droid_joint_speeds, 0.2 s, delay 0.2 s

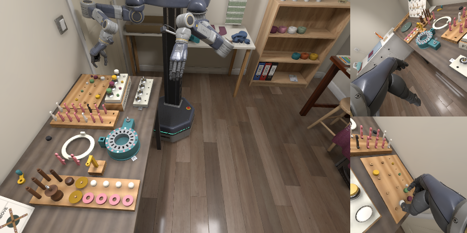R joints 60 98 -91 112 61 -93 101, 470 -308 999, 0 1 -100, 65 -76 -1, 25, tips 15 19 124, 15 75 125, 6 43 75, -10 40 66, -22 39 60. L joints 41 82 -56 94 56 -97 38, 559 204 1097, 0 0 -100, -100 0 0, 96, tips 15 12 123, 21 -106 124, 4 -106 125, -13 -107 122, -28 -104 102. Torso joints 567. Base. Camera 1361 421 1629, -67 -18 -72, -27 96 1

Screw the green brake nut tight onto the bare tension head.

[0.01, -0.24, -0.26, -0.53, -0.19, 0.06, 0.18, 0.74, 0.000, 0.000, 0.000, 0.000, 0.000, 0.000, 0.000, 0.000, 0.000, 0.000, 0.000, 0.000, 0.000, 0.000, 0.000, 0.00, 0.01, 0.00, -0.01, 0.00, 0.00, 0.00, 0.00, 0.000, 0.000, 0.000, 0.000, 0.000, 0.000, 0.000, 0.000, 0.000, 0.000, 0.000, 0.000, 0.000, 0.000, 0.000, -0.003, 0.000, 0.000, 0.00]
